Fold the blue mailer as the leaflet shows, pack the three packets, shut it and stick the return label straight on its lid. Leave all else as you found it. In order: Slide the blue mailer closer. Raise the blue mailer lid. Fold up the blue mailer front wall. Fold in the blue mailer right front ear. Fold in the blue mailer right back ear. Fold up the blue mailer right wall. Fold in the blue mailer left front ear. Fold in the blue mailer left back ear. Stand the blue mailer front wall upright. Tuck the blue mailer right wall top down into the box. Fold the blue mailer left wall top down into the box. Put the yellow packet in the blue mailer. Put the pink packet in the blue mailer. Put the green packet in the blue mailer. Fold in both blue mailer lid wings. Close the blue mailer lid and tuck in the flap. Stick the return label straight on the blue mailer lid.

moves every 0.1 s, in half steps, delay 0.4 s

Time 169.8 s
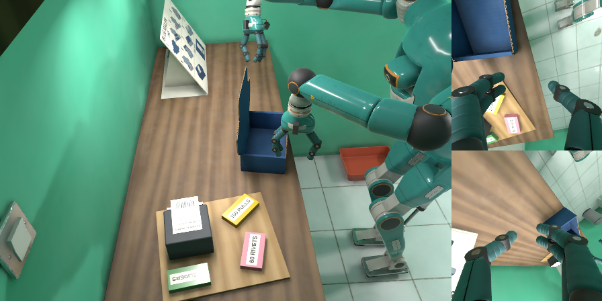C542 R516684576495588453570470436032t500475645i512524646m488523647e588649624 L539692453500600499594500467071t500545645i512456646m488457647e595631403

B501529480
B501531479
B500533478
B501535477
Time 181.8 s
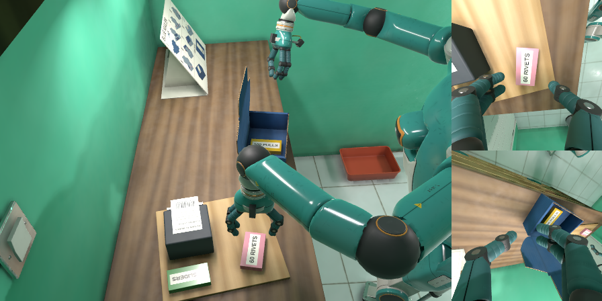C542 R533684546478588459540470414032t500475645i512524646m488523647e619649563 L506698393500600500599500484072t500545645i512456646m488456647e552629334

L500570502
L500564502e491520509
L500550500t500491500i500509500m500508500
L498530500t500488500i500512500m500512500
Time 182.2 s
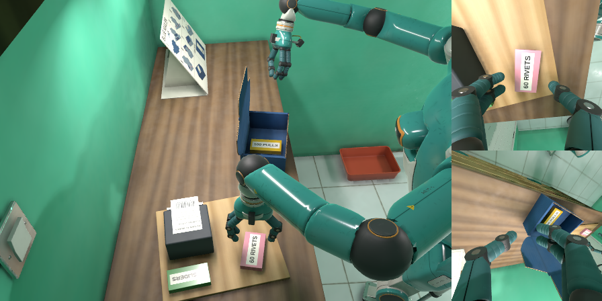C542 R533684546478588459540470414032t500475645i512524646m488523647e619649563 L506707394500600500598500483072t500545645i512456646m488456647e551632335

L500516498t500496500i500502500m500503500
Lt500492499i500506499m500506499
Lt500483496i500513498m500513498
Lt500471492i500523495m500522495
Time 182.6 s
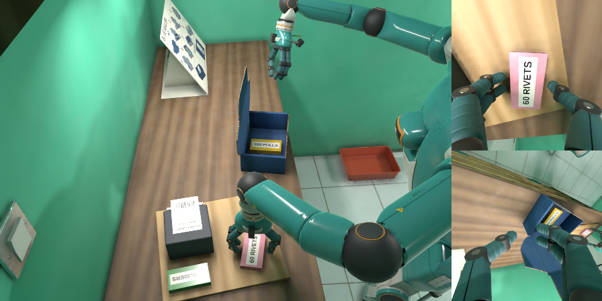C542 R533684546478588459540470414032t500475645i512524646m488523647e619649563 L506720394500600500598500482065t500541645i512460647m488459647e549637337

Lt500472491i500522495m500522495
Lt500471491i500523495m500523495
Lt500473492i500521495m500521495
Lt500475493i500520496m500520496
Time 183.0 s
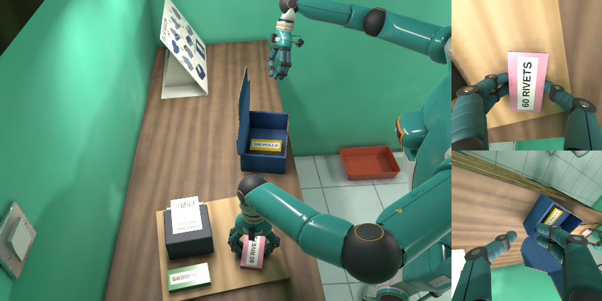C542 R533684546478588458540470414032t500475645i512524646m488523647e619649563 L506721394500600500598500482051t500534645i512466646m488466646e549638337

L500474500t500477493i500519496m500518496
L500428500t500478494i500518496
L500392502t500480495i500516497m500516497
L502382502
L502410500
L500458500i500517497
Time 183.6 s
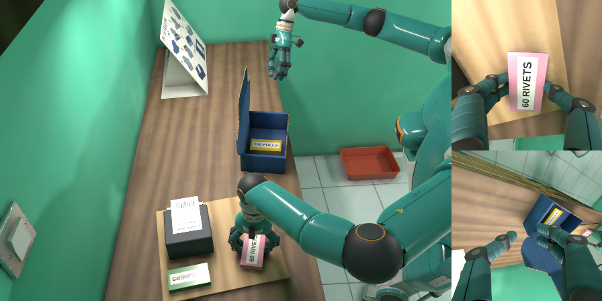C542 R533684546478588458540470414032t500475645i512524646m488523647e619649563 L506717394500600500598500482050t500533645i512466646m488466646e549637336

L500492500
hold
L500498500
L515496519498516500500
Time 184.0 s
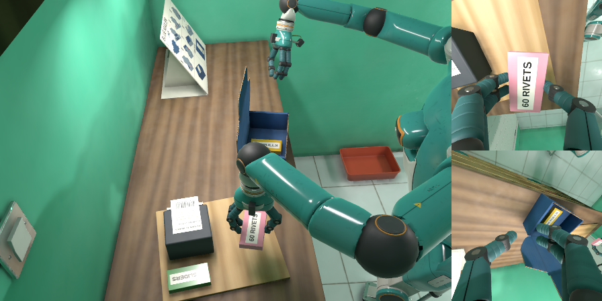C542 R533683546478588458540470414032t500475645i512524646m488523647e619649563 L506696394500600501598500482050t500534645i512466646m488466646e552629334

L540496549498544502500e489496515
L556494577500562502500e480498528
L557492591500568500500e471502542
L552492602500570500500e461508561
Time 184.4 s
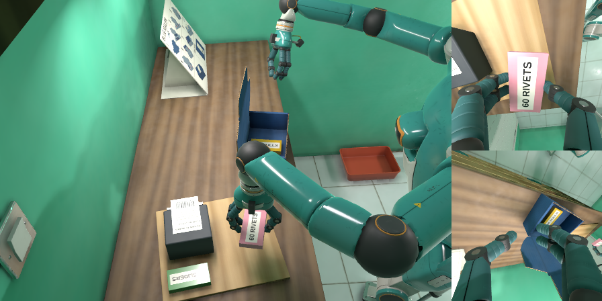C542 R533684546478588458540470414032t500475645i512524646m488523647e619649563 L506696394500600500598500480050t500534645i512466647m488466646e552629334

L545494612500570500500e456512579
L538492623500570500500e452514597
L532494633500568500500e455514615
L525494640500568500500e462514627
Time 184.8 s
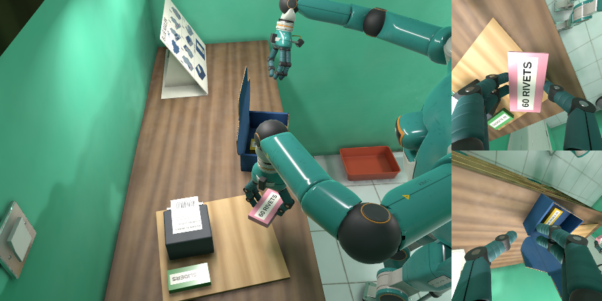C542 R533684546478588459540470414032t500475645i512524646m488523647e619649563 L518695411499600500579500438050t500534645i512466647m488466646e547629340

L515492646502568500500e475510636
L507498645500566500500e487512641
L499498642502562502500e501508643
L493508636502546502500e513512637
